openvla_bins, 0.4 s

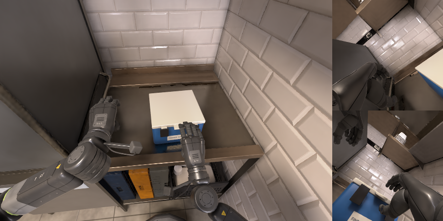R 62 91 561, -14 -38 91, -6 -92 -39, 52, tips 15 13 124, 21 81 126, 4 81 126, -12 81 122, -27 82 110. L -176 15 518, -6 2 100, 7 100 -2, 60, tips 15 -9 124, 21 -84 125, 4 -84 125, -12 -85 122, -27 -87 109. Base. Head -6 46. Camera 1476, 0 -70 -72

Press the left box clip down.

130 130 112 128 128 128 172 128 128 128 128 128 128 128 128 128 128 129 127 128 130 128 128 128 128 128 128 128 159 128 128 128 128 128 128 128 128 128 128 128 128 128 128 128 128 128 128 128 128
